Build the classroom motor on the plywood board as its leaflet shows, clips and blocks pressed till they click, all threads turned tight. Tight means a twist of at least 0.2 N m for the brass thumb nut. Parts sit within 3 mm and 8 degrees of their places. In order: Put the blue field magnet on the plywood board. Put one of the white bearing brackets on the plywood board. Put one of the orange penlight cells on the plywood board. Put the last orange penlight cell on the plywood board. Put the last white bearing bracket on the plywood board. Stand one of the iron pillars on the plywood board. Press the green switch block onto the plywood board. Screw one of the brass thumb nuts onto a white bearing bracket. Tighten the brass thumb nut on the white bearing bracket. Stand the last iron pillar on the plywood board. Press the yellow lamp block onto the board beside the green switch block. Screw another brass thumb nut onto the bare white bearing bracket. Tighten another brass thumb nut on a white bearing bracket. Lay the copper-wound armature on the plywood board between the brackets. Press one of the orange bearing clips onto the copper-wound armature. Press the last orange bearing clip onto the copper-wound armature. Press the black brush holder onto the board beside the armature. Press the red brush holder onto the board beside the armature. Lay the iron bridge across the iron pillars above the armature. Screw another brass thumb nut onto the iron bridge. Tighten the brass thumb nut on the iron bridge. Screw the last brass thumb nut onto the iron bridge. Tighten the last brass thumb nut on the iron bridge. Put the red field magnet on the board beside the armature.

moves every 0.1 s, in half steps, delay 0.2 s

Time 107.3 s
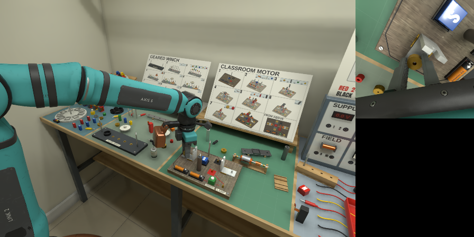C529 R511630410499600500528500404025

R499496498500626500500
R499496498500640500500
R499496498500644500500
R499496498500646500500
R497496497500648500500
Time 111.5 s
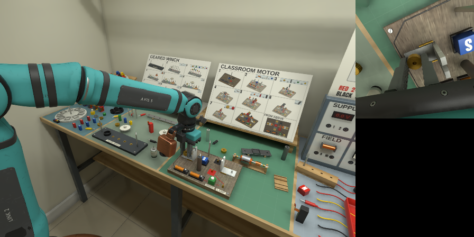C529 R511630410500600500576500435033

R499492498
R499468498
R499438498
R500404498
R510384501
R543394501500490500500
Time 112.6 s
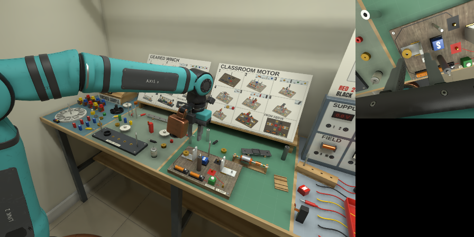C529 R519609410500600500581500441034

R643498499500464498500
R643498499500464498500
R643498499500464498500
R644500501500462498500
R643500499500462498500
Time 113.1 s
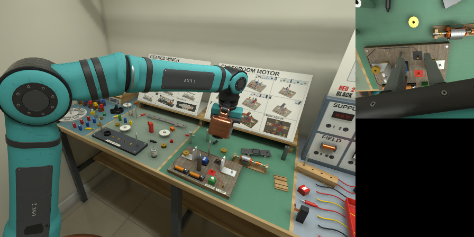C529 R550607410499600500594501467034

R642500501500464498500
R643498499500464498500
R642498501500464498500
R642498501500464498500
R638500500500464498500
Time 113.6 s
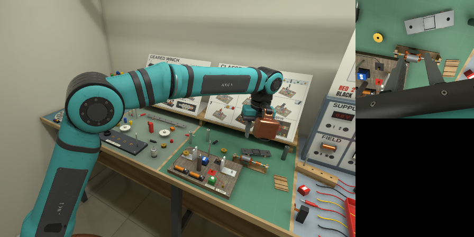C529 R580607410499600500600501493034

R630504500500466498500
R616510498500470498500
R589522500500476500500
R562530501500484500500
R533526500
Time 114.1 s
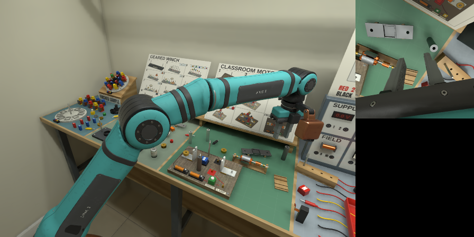C529 R608608410500600500598501518034

hold
hold
R499498498500500498500
hold
hold
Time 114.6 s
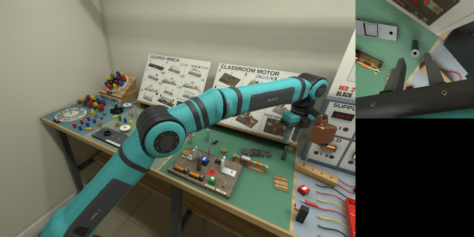C529 R617612410499600500597501525034

hold
R498512500500500500497
R499526498
R499546498
R499554498
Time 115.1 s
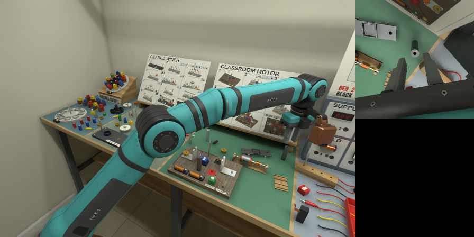C529 R617613410500600500597500525031

R496554499
R496546499
R496528499
hold
hold
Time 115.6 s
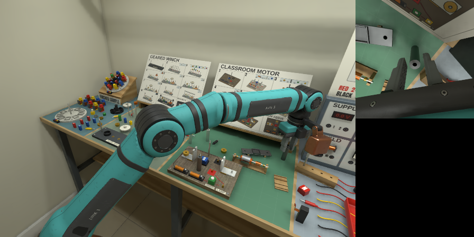C529 R617624410500600500597500525031

hold
R499496498500500500469
hold
hold
hold
R498492500
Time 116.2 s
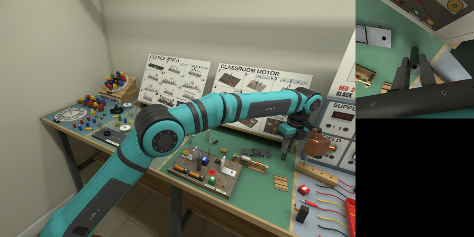C529 R617625410500600500597500525018

R498470500
R496440499
R492406498
R482386498
R453386498
R422400499
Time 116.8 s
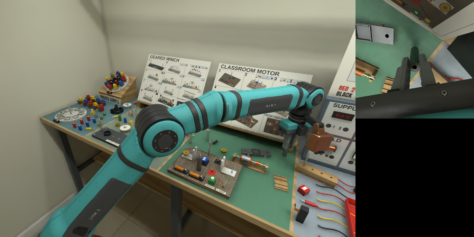C529 R616618410500600500597500525017

R389428497
R371456496
R363478496
R359488495
R359490495
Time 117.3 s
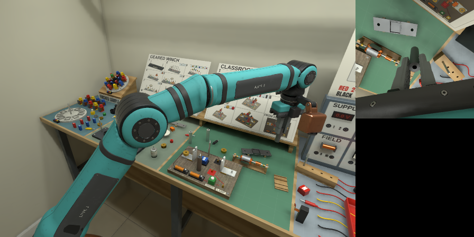C529 R601601410500600500597500525017

R358492497
R358492497
R358492497
R358492497
R359492495
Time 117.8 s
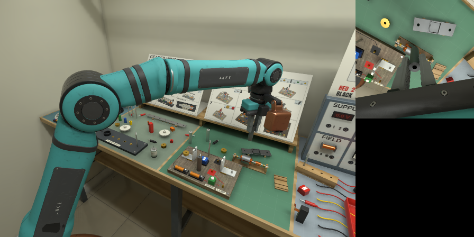C529 R573600410500600500597500525017

R369492496
R381492497
R402492496
R420494496
R449494497
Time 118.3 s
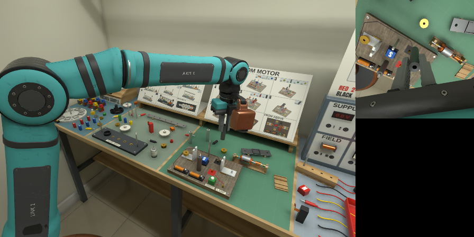C529 R545599410500600500597500525017

hold
R490496499
hold
hold
hold
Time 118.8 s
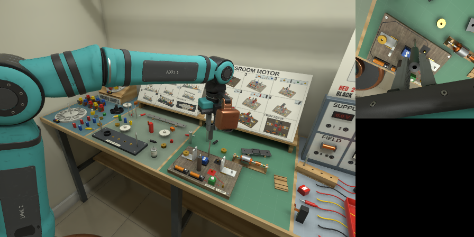C529 R535598409500600500597500525017

R497500497
R497502497
R497510497
R499514498
R499518498
R498520500
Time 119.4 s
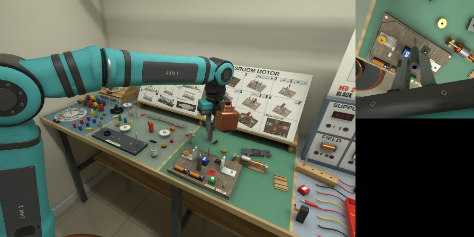C529 R535599409500600500597500525017

R496518499
R498514500
hold
R498506500
hold
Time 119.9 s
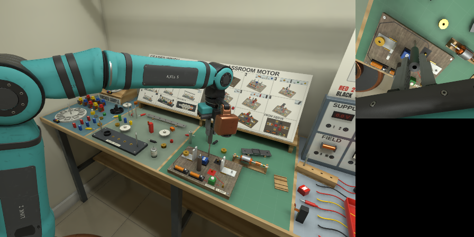C529 R535603409500600500597500525017

hold
R499502498
R500500498
hold
hold
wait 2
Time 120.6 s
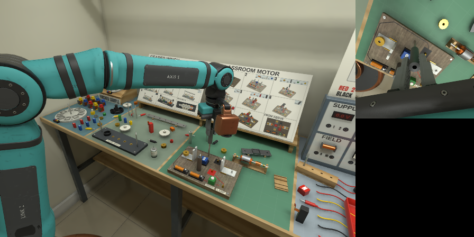C529 R535604409499600500597501525017

R496498499
R496502499
hold
hold
R496496499
hold
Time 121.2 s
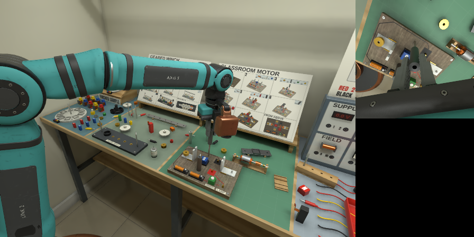C529 R535604409500600500597500525017

hold
R497508497
R497520497
R499536498
R498544500
R498550500
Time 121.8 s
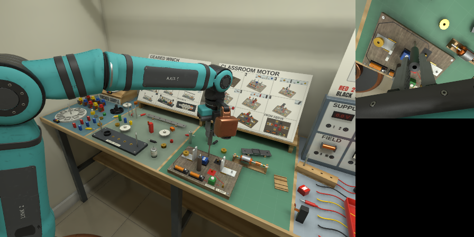C529 R535606409500600500597500525017

R496550499
R496544499
R497538497
R498530500
R497524497
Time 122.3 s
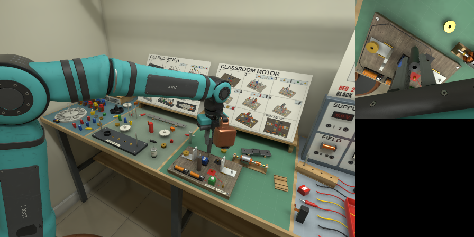C529 R535615409500600500597500525017

R498514500
hold
hold
R498500500500500500516
hold
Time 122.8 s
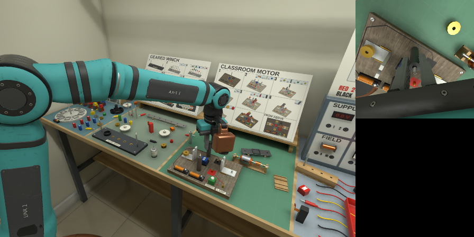C529 R535621409500600500597500525017

hold
hold
R497492497
R497466497
R494436500
R481406510500496500500
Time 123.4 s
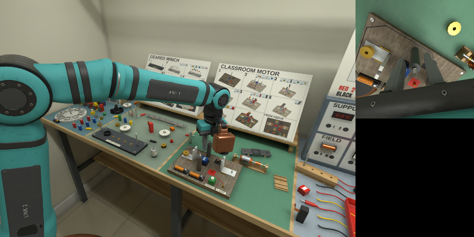C529 R535621409500600500597500525033

R459398523500492500500
R428416542500486500500
R401448558500482500500
R381474571500478500500
R374490575500476500500
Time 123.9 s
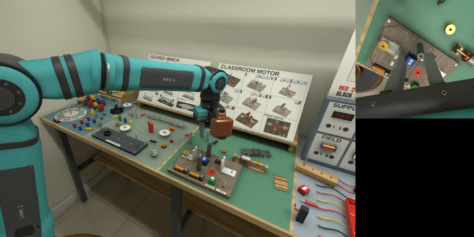C529 R530606412500600499596500528033

R371496577502476500500
R372498575502476500500
R372498575502476500500
R372498575501476502500
R371498577501476502500
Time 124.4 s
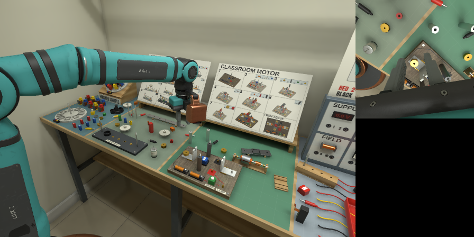C529 R505603428501600499590500543033

R371498577500476502500
R369498576500476500500
R369498576502476500500
R371498577502476500500
R371498577501476502500
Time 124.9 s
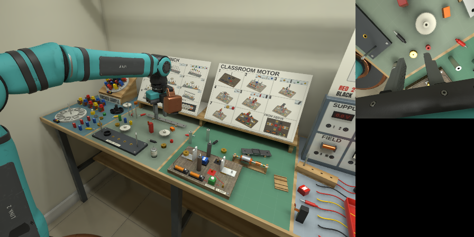C529 R479603444500600499581500558033

R371498577501476502500
R371498577501476502500
R371498577501476502500
R371500577500476500500
R371500577500476500500
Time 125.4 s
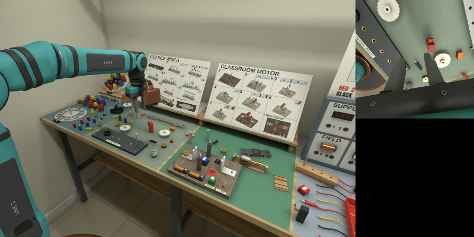C529 R453603460501600500570500571033

R371500577501476502500
R373498577501476502500
R374498575501476502500
R373498577501476502500
R371500577500476502500
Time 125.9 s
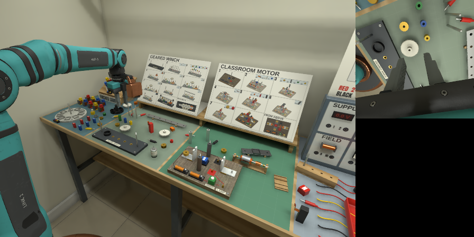C529 R427603476501600499557500582033

R371500577501476502500
R371500577502476500500
R373500577502476500500
R373504577502476500500
R376518576500476502500
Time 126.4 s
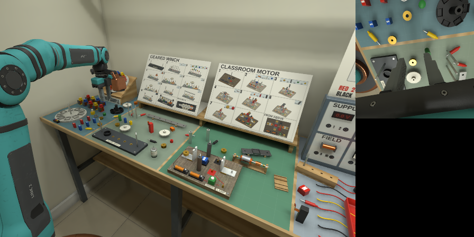C529 R402603492501600499542500591033

R383534572500476502500
R402558560500478502500
R427574545501484502500
R456580528501490502500
R476570515
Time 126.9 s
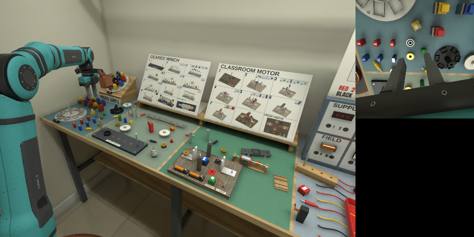C529 R379606506501600499528500596033

R490548506
hold
hold
hold
hold
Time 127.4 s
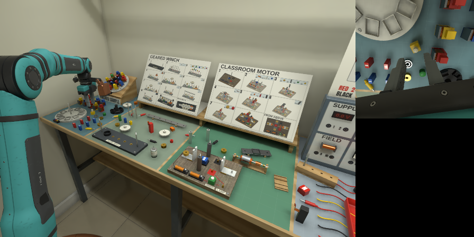C529 R371620512500600500522500598033

hold
hold
R505498497
hold
hold
R503496497
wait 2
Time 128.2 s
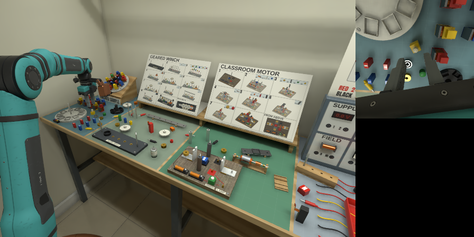C529 R371621512500600500522500598033

R500504500500490500500
R498512501500480500500
R495518503500472500500
R495522505500472500500
R495538503500480500500
R498556501500488500500
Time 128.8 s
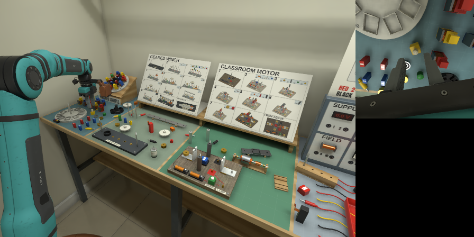C529 R371623512500600499511501599033

R500564498
R500556498
R503534497
hold
hold
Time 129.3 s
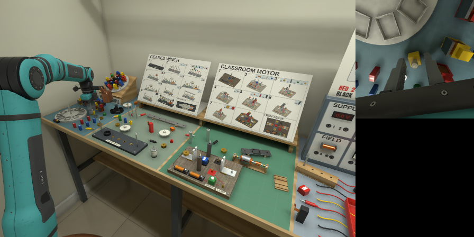C529 R370634513500600499504501600033

R500498498
hold
hold
hold
R500496498502500500467
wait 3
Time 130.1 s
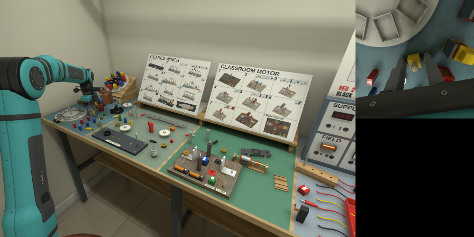C529 R370635513500600499504501600027

R502492499
R502468499
R503436497
R506402493
R511382488
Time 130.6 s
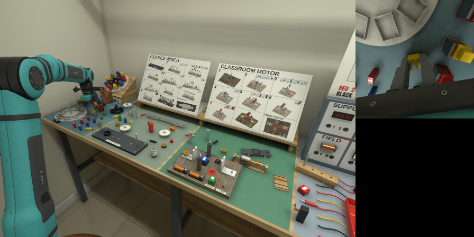C529 R370633513500600500504500600020

R532380473500502500500
R555390454500506500500
R581416432500508500500
R597442417498508500500
R605468411498508500500
